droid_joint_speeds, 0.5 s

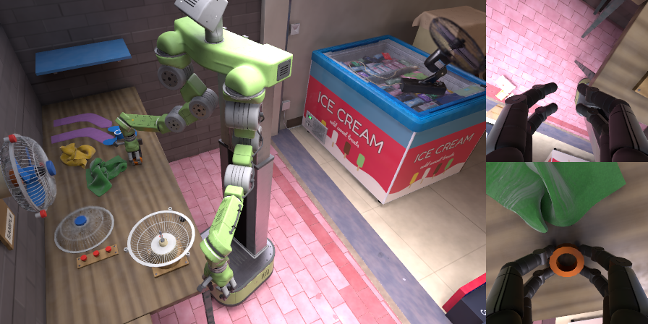R joints 61 -41 81 42 150 99 -150, 236 -479 16, 0 0 -100, -52 -86 0, 35, tips 19 -25 146, 18 26 146, -18 25 146, -18 -27 146. L joints 35 -22 76 47 135 127 -162, 410 423 125, 0 0 -100, 13 -99 0, 30, tips 18 23 147, 18 -23 147, -18 -23 146, -18 23 147. Torso joints 813. Base. Camera 715 861 1196, -51 -53 -68, -72 69 0

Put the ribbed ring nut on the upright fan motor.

[-0.21, -0.06, 0.30, 0.03, -0.18, 0.37, -0.19, 0.84, 0.000, 0.000, 0.000, 0.000, 0.000, 0.000, 0.000, 0.000, 0.000, 0.000, 0.000, 0.000, 0.00, 0.00, 0.00, 0.00, 0.00, 0.00, 0.00, 0.76, 0.000, 0.000, 0.000, 0.000, 0.000, 0.000, 0.000, 0.000, 0.000, 0.000, 0.000, 0.000, 0.000, 0.000, 0.000, 0.000]
